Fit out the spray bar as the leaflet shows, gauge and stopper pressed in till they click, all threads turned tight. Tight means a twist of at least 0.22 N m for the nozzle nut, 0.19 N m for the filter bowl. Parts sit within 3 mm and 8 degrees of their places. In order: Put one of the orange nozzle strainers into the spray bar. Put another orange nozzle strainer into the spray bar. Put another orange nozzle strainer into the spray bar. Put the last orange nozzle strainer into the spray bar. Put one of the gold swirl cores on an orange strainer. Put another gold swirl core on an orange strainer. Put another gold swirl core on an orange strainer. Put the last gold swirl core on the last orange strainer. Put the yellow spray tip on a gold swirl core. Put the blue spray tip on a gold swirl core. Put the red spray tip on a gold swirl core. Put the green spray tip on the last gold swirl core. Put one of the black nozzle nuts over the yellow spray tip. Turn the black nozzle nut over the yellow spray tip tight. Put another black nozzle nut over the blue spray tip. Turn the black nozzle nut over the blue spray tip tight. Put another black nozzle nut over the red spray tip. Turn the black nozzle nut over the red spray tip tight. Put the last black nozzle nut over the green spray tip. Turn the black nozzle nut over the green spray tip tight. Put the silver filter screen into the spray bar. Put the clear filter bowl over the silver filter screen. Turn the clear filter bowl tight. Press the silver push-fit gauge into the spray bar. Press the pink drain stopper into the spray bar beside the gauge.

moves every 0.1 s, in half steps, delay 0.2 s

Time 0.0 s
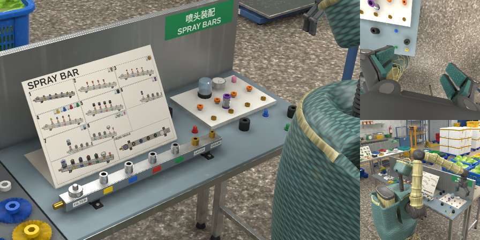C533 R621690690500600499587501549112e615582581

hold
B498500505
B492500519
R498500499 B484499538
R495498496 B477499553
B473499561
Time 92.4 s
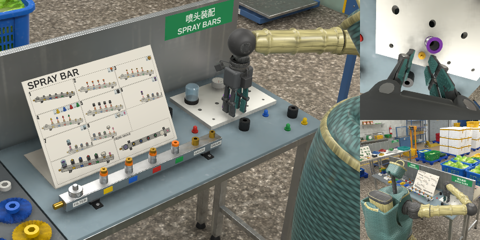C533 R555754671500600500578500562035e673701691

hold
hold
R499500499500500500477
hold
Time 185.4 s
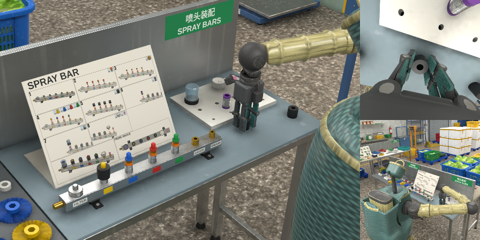C533 R562756655500600500578500562031e677694689

R473420473500494500500e463468502
R456426459501460499500e441470506
R443438447501424499500e421470508
R433456437500412500500e407474506
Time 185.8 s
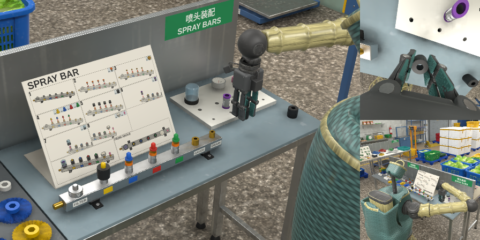C533 R559743653500600500577500563031e674688689

R426470429500414500500e398480503
R423482427500416500500e389484498
R422484428500418500500e392488495
R423486430500418500500e393492491
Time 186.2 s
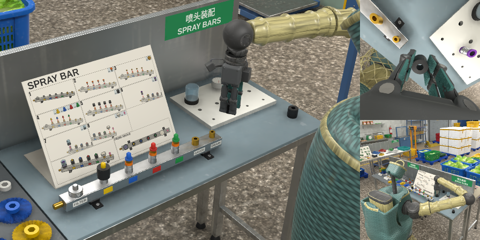C533 R546733640500600500529500596031e654682691

R425486428500418500500e394492487
R423486427500418500500e396492482
R423484427499418501500e394498475
R425484428499418501500e395502471
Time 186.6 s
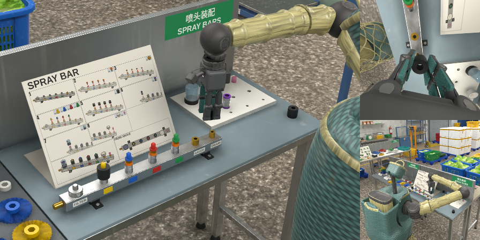C533 R529730625501600500468500595031e630680689

R425486428500420500500e397502468
R423486427501418501500e397500462
R423486427501418501500e403500459
R425484428499418501500e405500453
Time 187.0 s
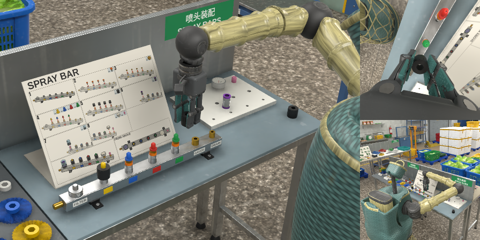C533 R513727610501600500419501559031e607679682

R424486430499420501500e408504450
R424488430501426501500e410504447
R425490428501430501500e412506443
R429500432500426500500e420512445
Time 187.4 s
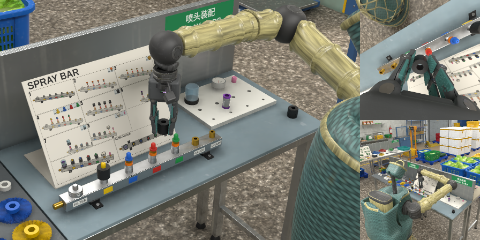C533 R496724594501600500400501502031e586680672

R437512441499424501500e432518450
R457522462500444503500e455518466
R477524477500470503500e476520484
R493518493499488501500
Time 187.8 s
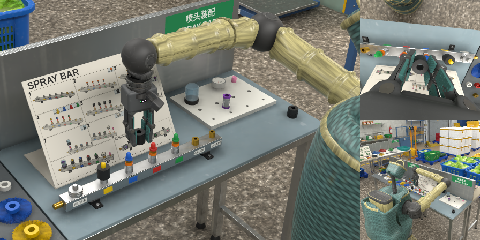C533 R481723580501600500414501449031e568682660

R499510499
R500504500
hold
hold
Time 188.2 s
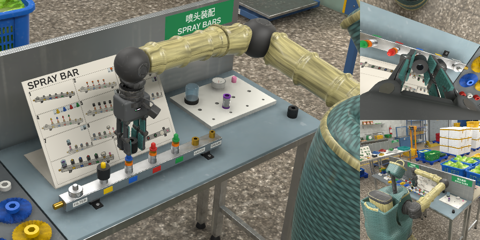C533 R478727577500600499422500438031e565685658

hold
hold
hold
R501500501
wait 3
R497502503
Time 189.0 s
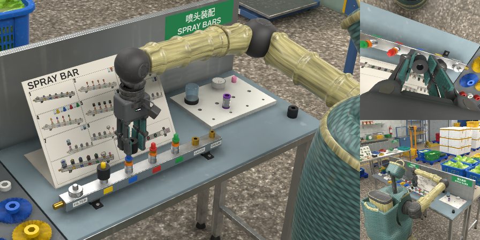C533 R478727577500600500422500438031e565685659

R494506510
R490510515
R490510515
R494508510
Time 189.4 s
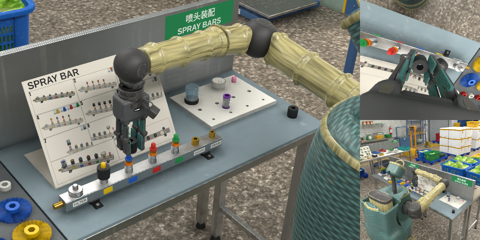C533 R477728579500600500422500438031e565685659

R498506506
R500510500e500508500
R500518500e497516500
R500526500e499516501
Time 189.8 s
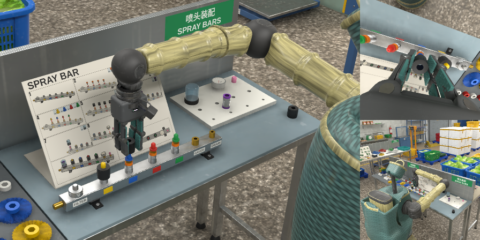C533 R476730581500600500422500438031e565686659

R500530500e499514501
R501534499e499518501
R500530500e499516501
R500528500e499516501
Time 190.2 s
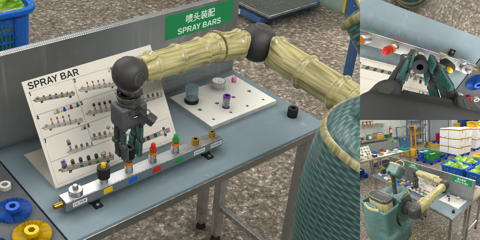C533 R476736581500600500422500438031e565689660

R500522500e499516501
R500512500
hold
hold
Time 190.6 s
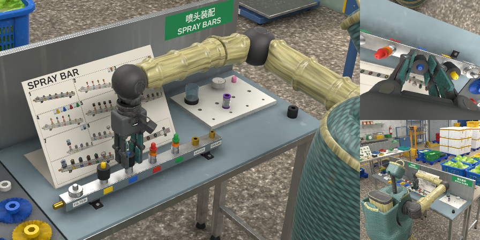C533 R476741581500600500422500438031e565692660

R500506500500528500500
R500506500500556500500e500496500
R499506499500580500500e500498500
R499506499500594500500e501490499
R499506499500602500500e501488499
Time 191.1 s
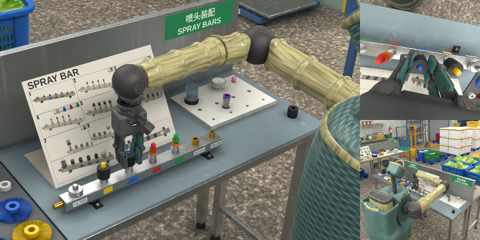C533 R476741581500600500411500455031e565692660

R500506500500604500500e501488499
R499506499500602500500e500492500
R499506499500602500500e501488499
R499506499501604501500e501486499
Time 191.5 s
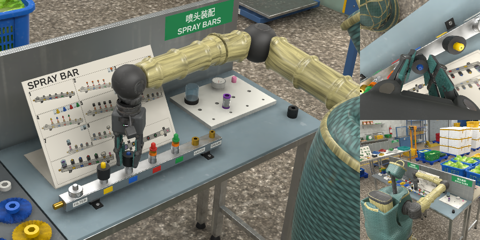C533 R476741581500600500403500525031e566689660

R500506500500604500500e503488500
R499502501499602501500e503484500
R499502501500602500500e503484500
R499502501500602500500e503486500
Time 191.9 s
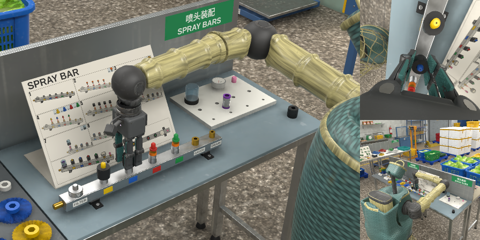C533 R476741580500600500447500585031e566686660

R500502500499602501500e503486500
R500502500499602501500e504480498
R500502500500602500500e504480498
R500502500499602501500e504482498
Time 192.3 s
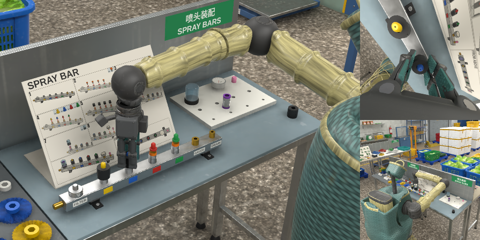C533 R476741580500600500519500598031e566683659

R500502500499602501500e504480498
R500502500499602501500e504482498
R500502500500600503500e504482498
R500502500500600503500e503480497
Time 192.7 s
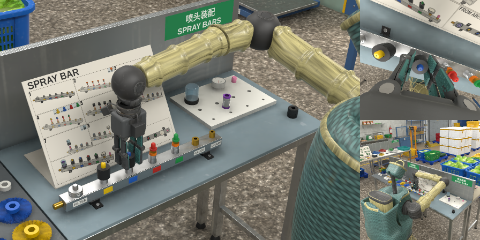C533 R476742580500600500581500558031e567678658

R500502500499596501500e503480497
R500500500499570501500
R500500500500540503500
hold
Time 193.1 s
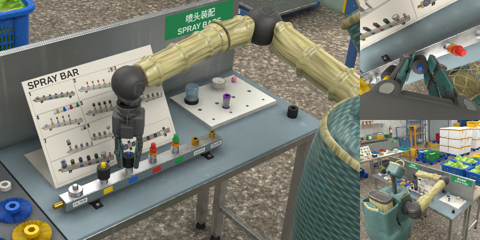C533 R476742580500600500599500488031e567674657

R500500500501504501500
hold
hold
R500500500500500500510
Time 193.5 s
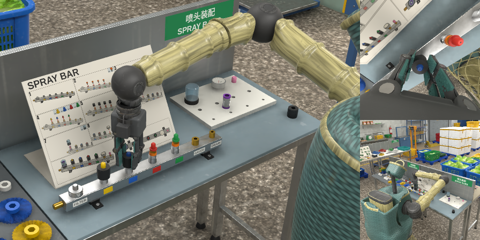C533 R476742580500600500596500471031e567672657

hold
hold
R500500500
R500500500501486501500e500510503
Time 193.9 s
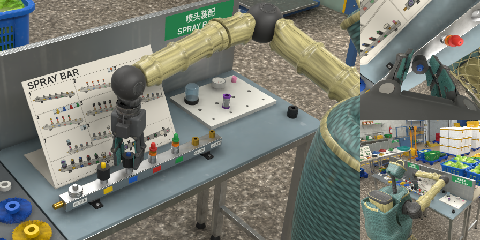C533 R476742581501600500596499470041e567672657

R500500500501460501500
R500500500500432500500e499518504
R499498499500410500500e498524506
R500502500500400500500e498526506
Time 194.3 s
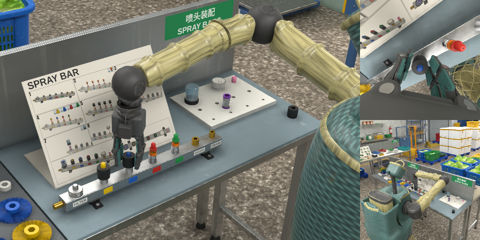C533 R476742581500600500600500490041e567673657

R500500500500396500500e498526506
R500500500501394499500e496526504
R500500500501394499500e496520502
R500500500500396500500e497520503
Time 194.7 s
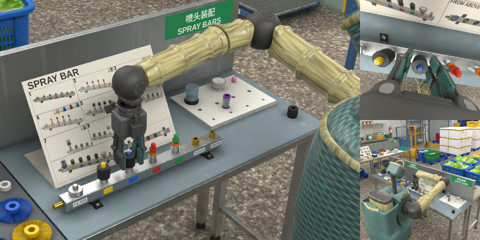C533 R476742581500600500580500560041e567679659

R500500500500396500500e497522503
R500500500500394500500e497516500
R500500497503394500500e497516500
R501500499503396500500e497514500
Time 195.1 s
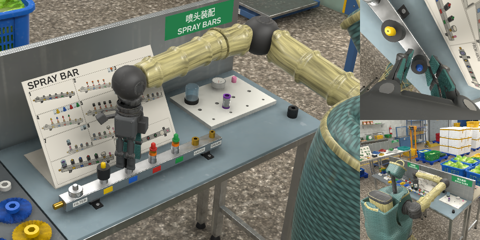C533 R476742581500600499514501599041e566683659

R500500500500396500500e499514501
R500500500500394500500e499516501
R500500500500396500500e497514500
R500500500501396499500e497514500
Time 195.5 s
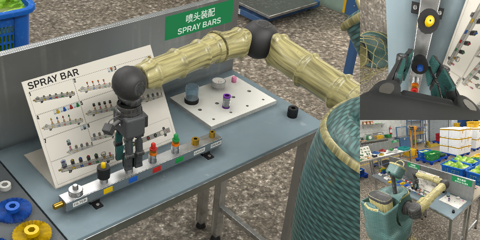C533 R476742581500600500440500580041e566686660

R500500500501394499500e497514500
R501500499500394500500e497514500
R501500499500396500500e499514501
R500500500501396501500e497516500
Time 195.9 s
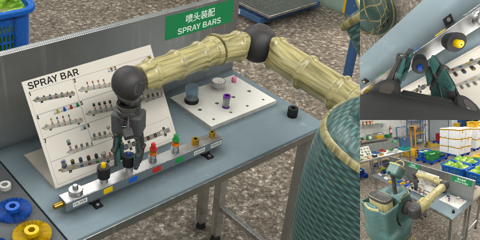C533 R476742581500600500401500514041e565690660

R499500499501394501500e497514500
R500500500501394499500e499508499
R500500500501396499500e499506499
R500500500500396500500e499514501
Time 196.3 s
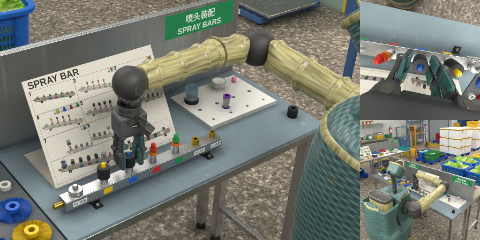C533 R476742581500600500420500440041e565693660

R500498500500396500500e499512501
R501502499501394499500e499508499
R501502499501394499500e499510499
R499498499500412500500
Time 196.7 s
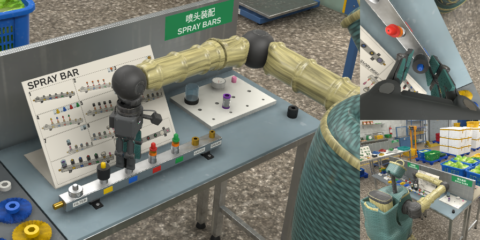C533 R476742581500600500485500401041e565695660

R500498500500446500500e500502500
R500500500500474500500
hold
hold
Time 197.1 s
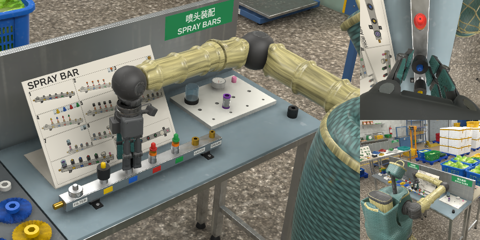C533 R476742581500600500538500407041e565696660

R501500499500500500482
hold
hold
hold
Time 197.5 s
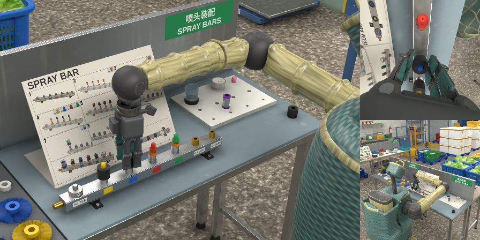C533 R476742580500600500540500408031e565696660

R499500501500506500500
R499500501500528500500e501498501
R499500501500554500490e501496501
R499500501500580500500e500496500
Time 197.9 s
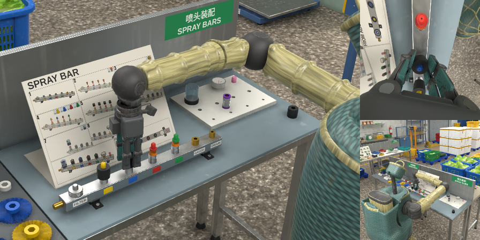C533 R476742580500600500536500407031e565696660

R499500501500598500500e500496500
R499500501500604500500e500494500
R499500501500606500500e501490501
R499500501499608501500e503484500
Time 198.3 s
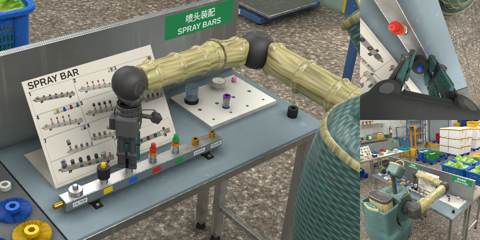C533 R476742580500600500476500403030e565695660

R499500501499606501500e503486500
R499500501499606501500e503490500
R499500501500608503500e501492501
R499500501500608503500
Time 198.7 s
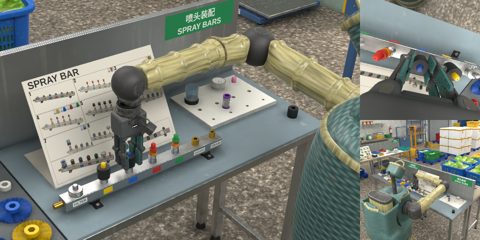C533 R476742580500600500415500447030e565693660

R499500501500606503500e504484501
R499498501500606503500e503488500
R499498501500606503500e503486500
R499498501500606503500e503484500
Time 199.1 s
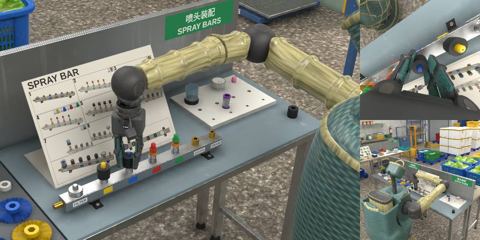C533 R476742580501600500403501523030e565690660

R499498501501598501500e503486500
R499498501501562501500
R499498501501524501500
hold
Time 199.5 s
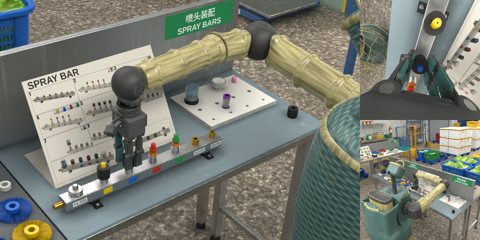C533 R476742580500600500442501582030e566688660

hold
R499498501501544501500e501496501
R499498501501586501500
R499498501501604501500e504478498
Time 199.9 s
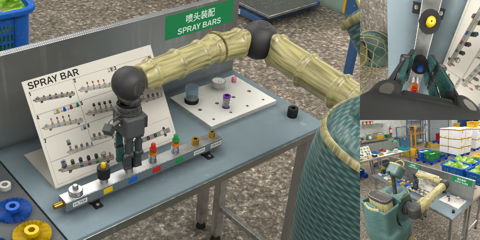C533 R476742580500600500449500586030e566687660

R500498500501606501500e504480498
R500498500501606501500e504480498
R500498500501606501500e504478498
R500498500501606501500e504478498
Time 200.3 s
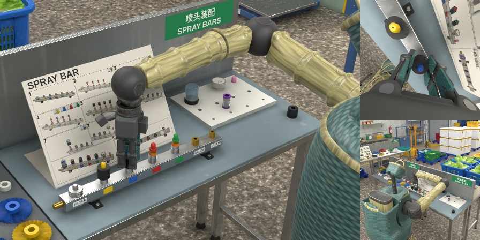C533 R476742580500600500523500597030e566684659

R500498500501604501500e503478497
R500498500501604501500e503476497
R499498501500606503500e504472496
R499498501500606503500e504474496
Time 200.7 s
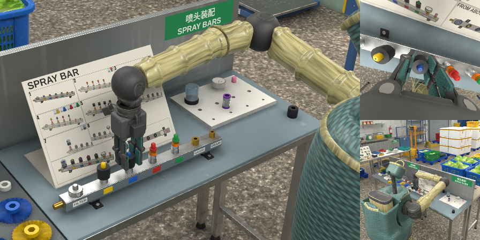C533 R476742580500600500585500553030e566680659

R499498501501600501500e504476496
R499496501501570501500
R500496500500538503500
R499496501501518501500
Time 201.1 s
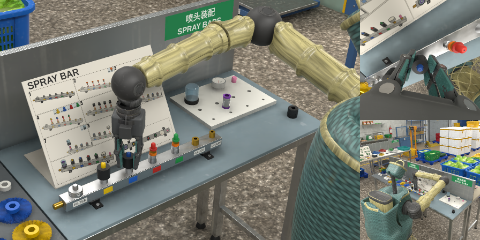C533 R476742580500600500598499482030e567675658

R499496501501506501500
hold
hold
R499496501501498501510
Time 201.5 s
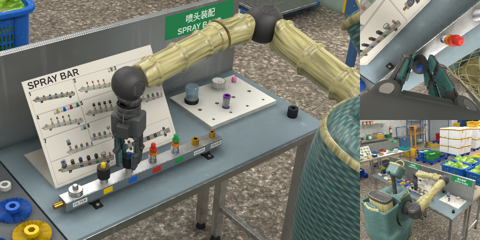C533 R476742580500600500595500470030e567673657

hold
hold
R501500499
R501500499500486500500e499514504
R500500500500460500500
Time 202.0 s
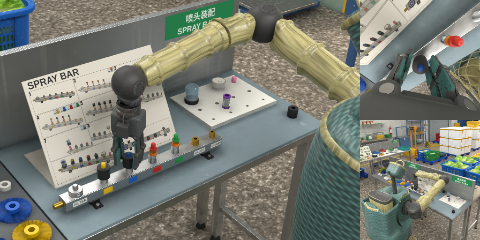C533 R476742581500600500596500470041e567672657

R500502500500432500500e499518504
R501500499500410500500e499520504
R501500499500398500500e498526506
R500498500501396499500e496524504
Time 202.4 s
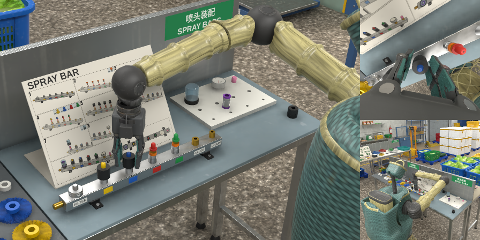C533 R476742581500600500600500498041e567675658

R500502500501396499500e496520502
R499500499500396500500e497522503
R500500500500394500500e497522503
R500500500500394500500e497520503
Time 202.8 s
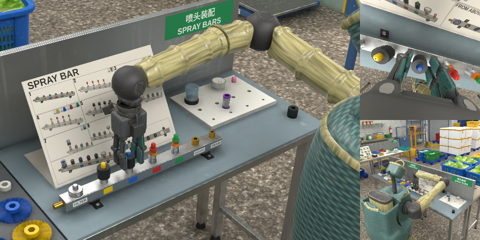C533 R476742581500600500574500568041e567680659

R500500500501394501500e497516500
R500498500503396500500e497514500
R501500499501396499500e497516500
R499500499500394500500e496520502
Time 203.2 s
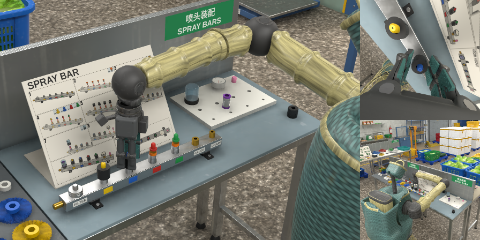C533 R475742581499600500504500600041e566684660

R500502500500394500500e499516501
R500500500501396499500e499514501
R501500499501396499500e497516500
R499498499500394500500e499512501
